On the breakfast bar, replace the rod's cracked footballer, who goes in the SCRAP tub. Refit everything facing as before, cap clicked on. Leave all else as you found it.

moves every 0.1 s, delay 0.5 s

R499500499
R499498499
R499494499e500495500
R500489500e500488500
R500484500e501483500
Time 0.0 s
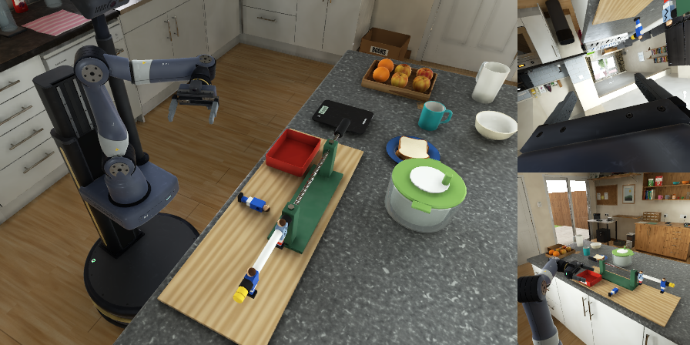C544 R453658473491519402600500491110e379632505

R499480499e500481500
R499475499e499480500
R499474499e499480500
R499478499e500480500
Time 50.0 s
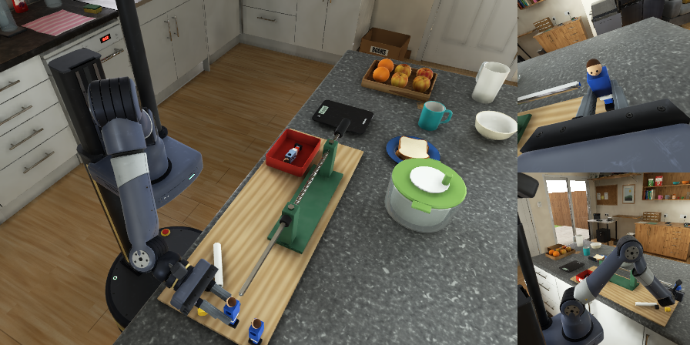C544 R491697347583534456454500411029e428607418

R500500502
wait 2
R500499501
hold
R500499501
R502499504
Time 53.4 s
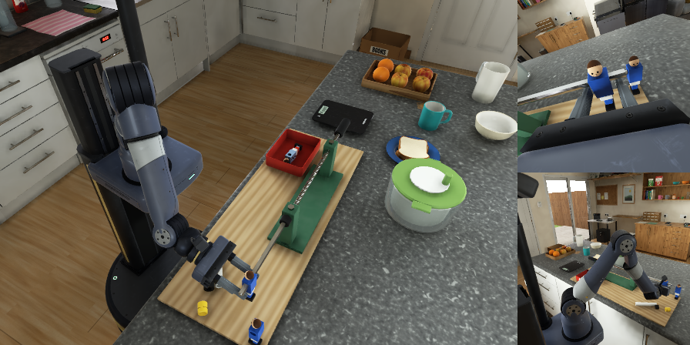C544 R499698363583535456453500412046e434602425

R487493523510499500500
R495495536517496501500
R502498547524493503500
R503503552527493506500
R501507552528495509500
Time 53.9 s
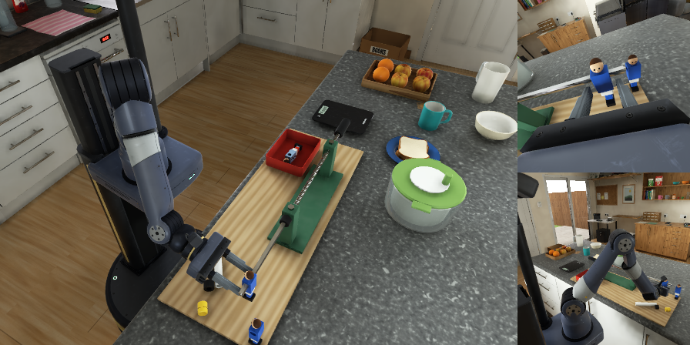C544 R495696366584535458454503411046e430599427

R497510548527497513500
R492512542525499516497
R488514536522503518500
R484515531518506520500
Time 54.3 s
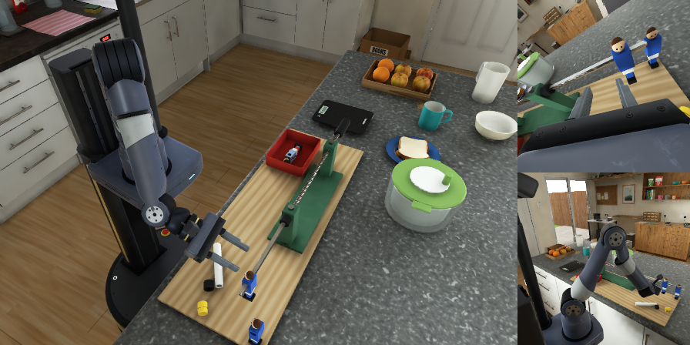C544 R494695385584550478460529413046e427592437

R481514524515508522500
R480514516511510522500
R480513509507513521500
R479511504504515521500
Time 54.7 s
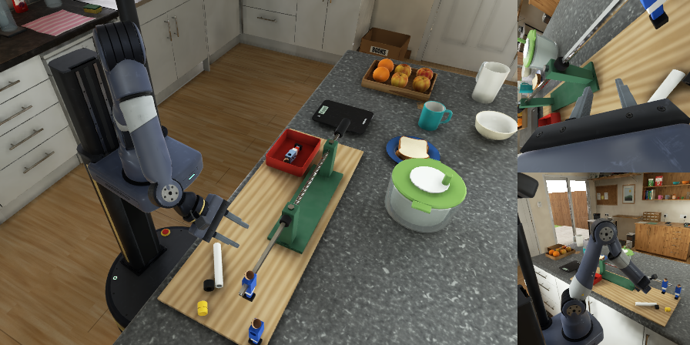C544 R491700403570571500451549428043e427588446

R480508498500516519500
R483507492496517518500
R486505488493517515500
R490503484491518513500
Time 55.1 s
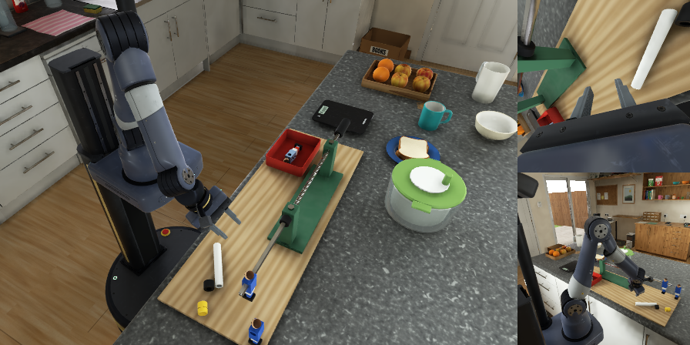C544 R483706411545589504426540445043e428586451

R496502482489518510500
R501503482487516507500
R504506487490511504500
R505508493494506502500
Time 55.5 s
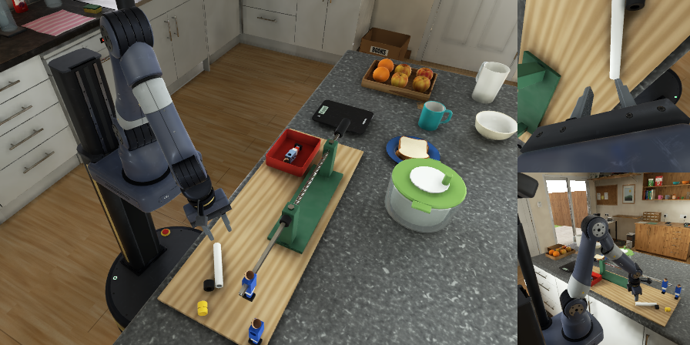C544 R475709408520598492408516464043e430585454

R503505498497503501500
hold
hold
R499500500
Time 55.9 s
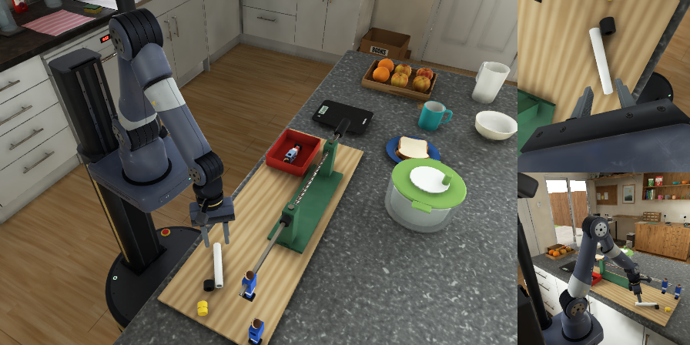C544 R476711401506596474401502484043e435587454

R499501499
R497506497
R495511496
R495515495
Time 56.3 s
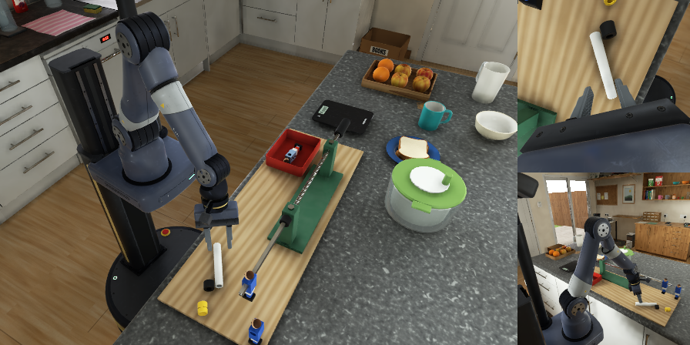C544 R477712401504596471401500487043e437588453

R496515495
R498512496
R499508497
hold
hold
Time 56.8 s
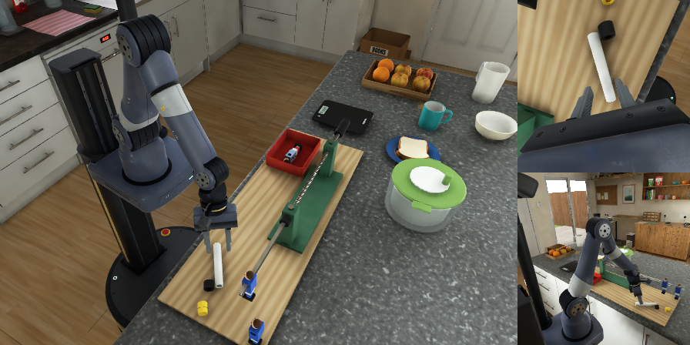C544 R475716400504596471401500487043e439590450

R500499500500500500460
R500500500500500500460
R500500500500500500460
hold
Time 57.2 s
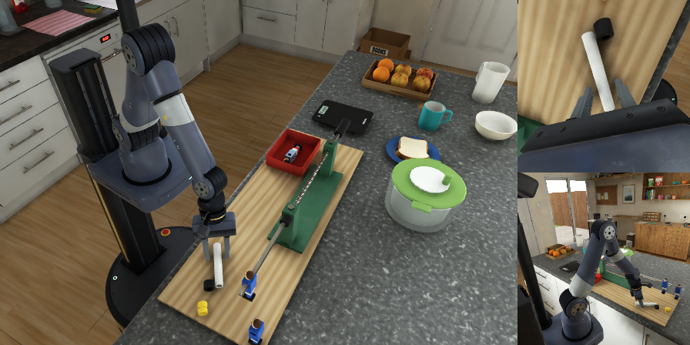C544 R475721398504596471401500487043e441592447

R499499501
hold
hold
hold
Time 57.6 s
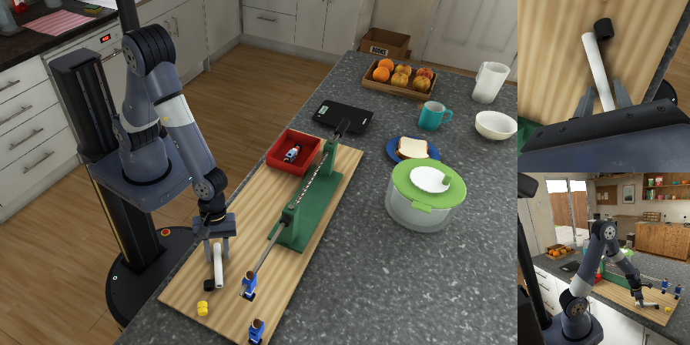C544 R475721398504596471401500487023e441592447

hold
hold
R499500499
hold
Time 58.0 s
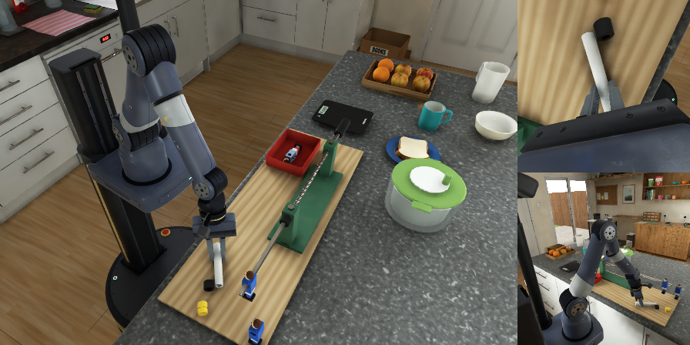C544 R475720398504596471401500487020e441592447

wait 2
R499490499
R499480495500501500500
R500470485500504498500
R501465475500508497500
R502466464499511496500
R504471457499512496500
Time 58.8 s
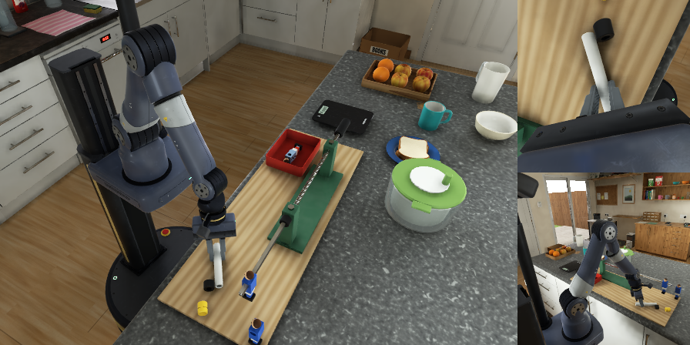C544 R475719397504596471401500487020e440591447

R505476452499513495500
R505481450498514494500
R505484449498515494500
R506486449499516494500
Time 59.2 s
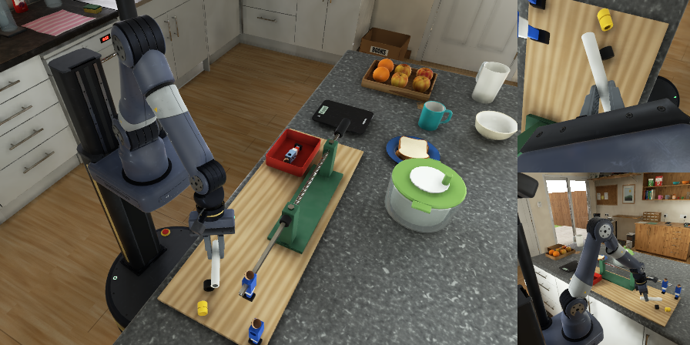C544 R476704385505595470400505500020e435588450

R508488449498516494500
R510490452498515495500
R511493460498513495500
R512495471499510496500
